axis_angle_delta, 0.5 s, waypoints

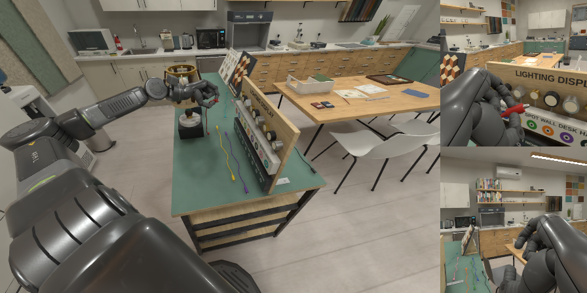R 384 -331 453, 38 79 -49, 78 1 62, 15, tips 17 25 107, 17 68 108, 6 43 75, -10 40 66, -22 39 60. L 493 365 334, 39 -63 -67, -89 -8 -45, 1, tips 18 -35 106, 19 -56 108, 6 -45 62, -10 -43 56, -22 -42 51. Base. Head 35 44. Camera 59 48 607, 59 41 -69, 57 -82 0

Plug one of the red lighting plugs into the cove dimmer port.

right position: 0.0 0.0 0.0; rotation: 0.94 0.34 -0.04 0.1; gripper: 1.5; thumb: 0.0 0.0 0.0; index: 0.0 0.0 0.0; middle: 0.0 0.0 0.1; ring: 0.0 0.0 0.0; little: 0.0 0.0 -0.1
left position: -4.0 -1.1 8.0; rotation: -0.40 -0.70 0.59 11.3; gripper: 0.0; thumb: 0.1 -1.2 -0.7; index: 0.3 1.3 -0.8; middle: 0.0 0.0 0.0; ring: 0.0 0.0 0.0; little: 0.0 0.0 0.0
head: -0.1 -0.1
